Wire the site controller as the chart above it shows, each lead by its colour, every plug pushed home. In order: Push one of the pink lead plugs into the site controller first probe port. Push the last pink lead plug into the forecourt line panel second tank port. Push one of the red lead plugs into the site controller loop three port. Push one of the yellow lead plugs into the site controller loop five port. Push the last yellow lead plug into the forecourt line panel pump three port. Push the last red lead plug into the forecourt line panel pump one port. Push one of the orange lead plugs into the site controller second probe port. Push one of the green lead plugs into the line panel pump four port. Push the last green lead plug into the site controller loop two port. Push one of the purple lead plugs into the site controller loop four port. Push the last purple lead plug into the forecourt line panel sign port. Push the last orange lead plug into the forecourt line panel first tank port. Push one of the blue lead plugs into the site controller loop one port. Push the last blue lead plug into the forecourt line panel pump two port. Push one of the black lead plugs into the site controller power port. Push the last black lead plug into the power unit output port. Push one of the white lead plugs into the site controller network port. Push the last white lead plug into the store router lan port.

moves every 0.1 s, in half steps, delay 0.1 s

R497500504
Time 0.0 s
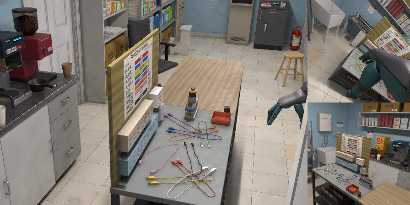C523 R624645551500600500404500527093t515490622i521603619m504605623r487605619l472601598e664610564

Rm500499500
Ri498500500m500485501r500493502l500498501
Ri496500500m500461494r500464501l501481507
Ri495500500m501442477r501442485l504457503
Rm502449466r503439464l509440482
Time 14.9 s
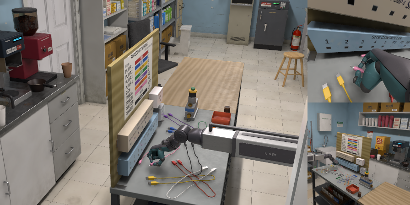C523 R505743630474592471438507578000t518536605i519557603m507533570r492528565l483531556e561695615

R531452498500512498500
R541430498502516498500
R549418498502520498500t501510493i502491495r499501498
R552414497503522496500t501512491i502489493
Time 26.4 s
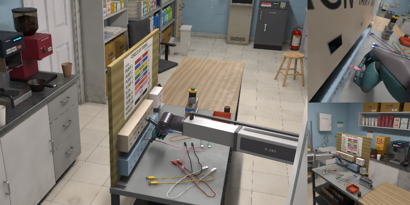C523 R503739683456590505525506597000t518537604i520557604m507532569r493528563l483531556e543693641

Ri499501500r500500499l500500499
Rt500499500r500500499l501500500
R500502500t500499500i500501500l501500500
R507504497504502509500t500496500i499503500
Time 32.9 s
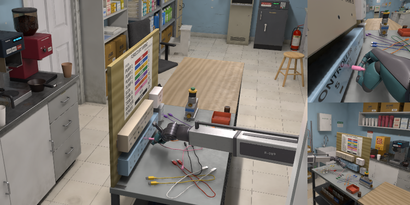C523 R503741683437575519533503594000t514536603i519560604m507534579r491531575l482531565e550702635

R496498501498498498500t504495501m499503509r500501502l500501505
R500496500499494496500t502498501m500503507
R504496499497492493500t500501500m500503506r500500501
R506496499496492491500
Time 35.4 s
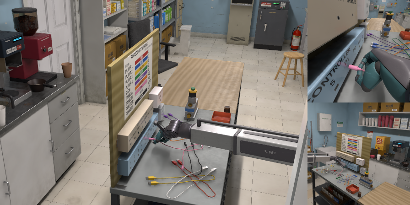C523 R506741683441580514527503596000t515543602i520551601m507532576r492529569l484530560e552700636

Rm500499496r500499496l500501498
R498496500t505513491i503488490m500500499r500500498l500501500
R500498500t504504498i501497497m500501503r500501503l500500503
R502498500t503492501i499509502m500503510r500501506l500500508
Rt502488502i498514504l499502511
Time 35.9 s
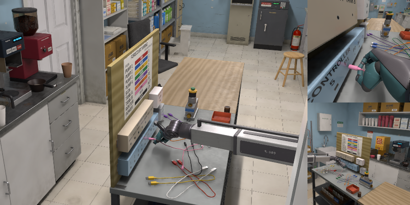C523 R506741683441579514527503596000t515543602i521552601m507532575r492529569l483530559e552700636

Rt501487502i497513504m500503509r500501503l499502509
Rt501489502i498507502m499503507r499501503
Rt501496500r499501503l500501504
R498496500t501500500m500501502r499501503l500501502
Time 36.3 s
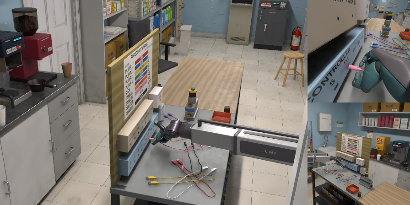C523 R506741683441580514527503596007t517528605i518565605m506536586r492530575l482532569e552700636

R498494498t500502499r500501502
R498492498t500502500l501500501
R500494498
hold
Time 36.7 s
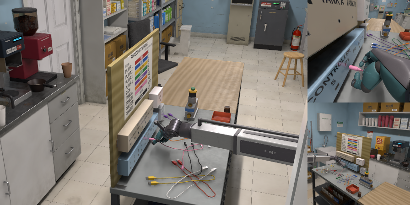C523 R506739682441580514527503596006t518530604i518565605m506537587r492531578l481532571e552699636

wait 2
Rt500503500i501497500
Rt500504500i501495500
Ri501495499
Rt499503500i500495499
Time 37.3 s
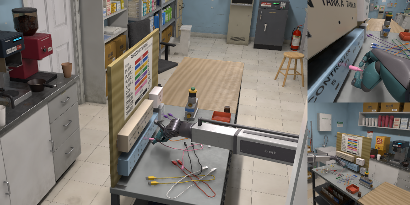C523 R506739682441580514527503596001t518533604i519562605m506537587r492531578l482532571e552699636

Ri500495499
Rt500502500i501495499
Rt500502500i501495499
Ri500499499
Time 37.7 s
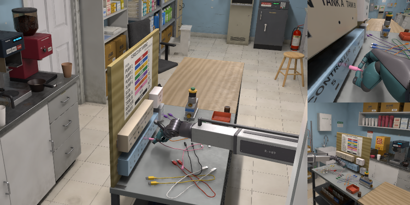C523 R506739682441580514527503596000t517536605i519557604m506537587r492531578l482532571e552699636

Rt501506496i501494496m500499498r500500498l501500499
Rt502513491i503488491m500498496r500499496l501499496
Rt503518487i504484487m500498496l502499496
Rt503519487i504483487m500498496r500499496l502499496
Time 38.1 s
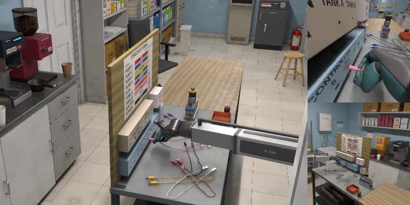C523 R506739682441580514527503596000t517537604i519555603m507535584r492531576l482532568e552699636

Rm500498496r500499496l502500496
Rt503519486m500498496r500499496l501499496
Rt503520485i504483486m500499496r500499496l501499496
Rm500499496r500499496l501500496
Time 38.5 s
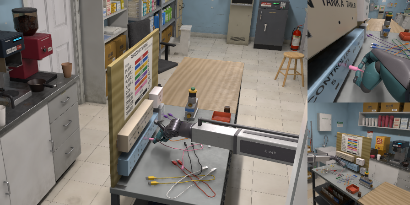C523 R506739682441580514527503596000t517537605i519555603m507533580r492529572l483530563e552699636

Rm500499496r500499496l501500497
Rm500499496r500499496l501500497
Rm500499496r500499496l500500498
hold
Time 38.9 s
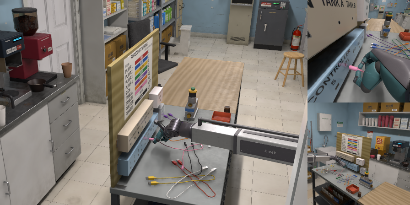C523 R506739682441580514527503596000t517537605i519555603m507532573r492528566l483530558e552699636

Rm500500497r500500497l500501499
hold
hold
Rm500501498r499501498
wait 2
R493500503500502502500
R489500502500504502500
R485500503501506504500
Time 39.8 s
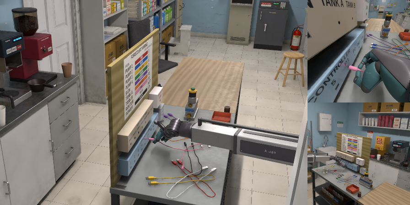C523 R506739683441579514528504596000t516537605i520554603m507533570r492529564l483531557e552699636

R483500503503506505500
R481500502503506505500
R477500501503506505500
R473500501501506504500
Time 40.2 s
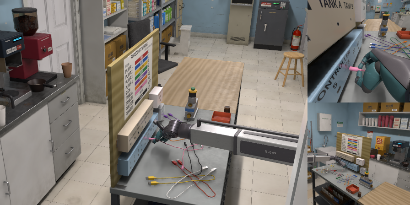C523 R505739683439577519533503594000t513538604i520554602m507533570r492529564l483531557e550700634

R471500500501506504500
hold
hold
hold
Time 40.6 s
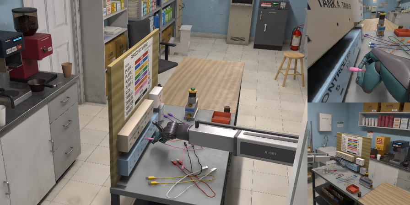C523 R504739684438575522537504593000t512539604i520554601m507533570r492529564l483531557e549701634

R490498498500490498500t508518488i504484489
R498498498500482498500t507512492i502490493m500500503r500500502l500500502
R498498498t505500497i499503500m500501510r500501507l500500509
R496496497500494498500t504492498i498513503m500501513r500500509l500501509
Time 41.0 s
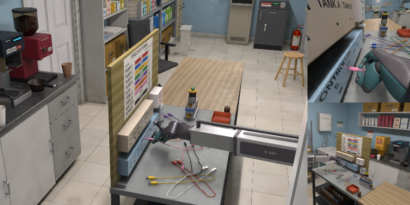C523 R504739683436575518530503595000t514538605i520555602m507533571r492529566l483531558e552701635

Rt503491499i497514504m499503512r499502510l500501511
Rt502489501i498513503
R500502502t501494501i500505501m499503504r500502504
Ri500501500m500501502r500501501l500501502
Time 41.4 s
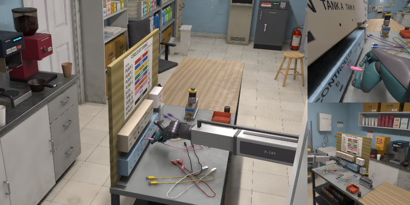C523 R504739683436575517529503596010t517528604i517570605m506535585r491531578l482532569e552700635

Ri500498500
hold
R509488498
R528468492
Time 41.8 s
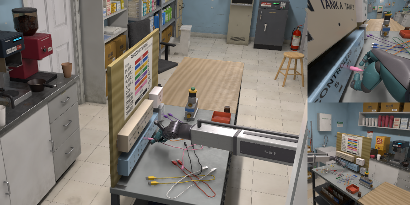C523 R505738683436575517529503596011t518527604i517569605m506536586r491531579l482532570e553699635

R550464478498496500500l500500501
R566478459498488498500
R568494449499478496500
R557504451497470493500
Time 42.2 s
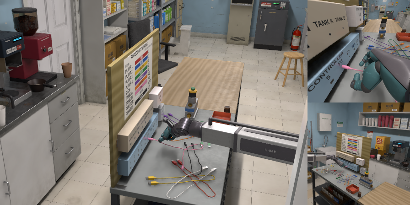C523 R518733674436576510520503598011t518527604i517568605m506536586r491531579l482532570e568694629

R546510458498466491500
R536512465500464492500
R530510472500462492500
R526508475498462491500
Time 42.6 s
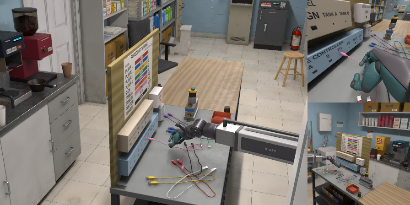C523 R527735665441580493493503600011t518527604i517568605m506536586r491531579l482532570e582694627

R523506476500462492500
R521506480502462492500
R520506482500464492500
R518506481500464492500
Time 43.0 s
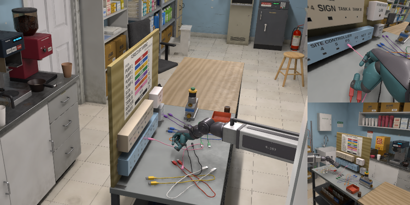C523 R532736660450583478466504594011t518527604i517568605m506536586r491531579l482532570e589694631

R516506481502462492500
R516506483504462493500
R515506485504462493500
R513506484504462493500
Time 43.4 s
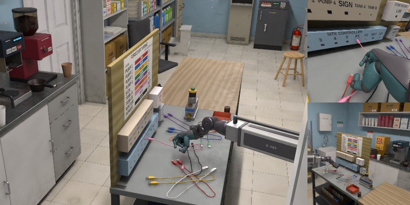C523 R536738655462587467441505581011t518527604i517568605m506536586r491531579l482532570e593693635

R512506484506462493500
R512506484506464493500
R512506484504464493500
R511506486505464495500
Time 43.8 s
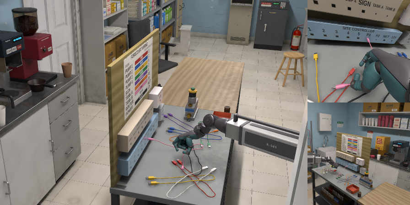C523 R540739651477590462421506561011t518527604i517568605m506536586r491531579l482532570e594693639

R509506486505464495500
R509506486505462495500
R509506486507462495500
R509506486507464495500
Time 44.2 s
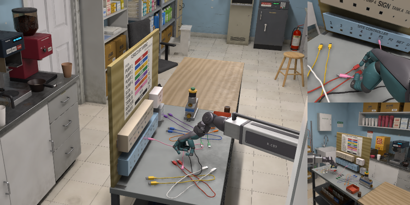C523 R543740648491592462407506537011t518527604i517568605m506536586r491531579l482532570e593693642

R507508485505464495500
R505510487505464497500
R503514486504470499500
R499524484504480499500
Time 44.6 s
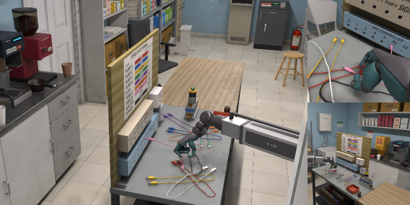C523 R545743644502594466401507512011t518527604i517568605m506536586r491531579l482532570e590694645

R499524485502488498500
R498514491
R498506498
hold
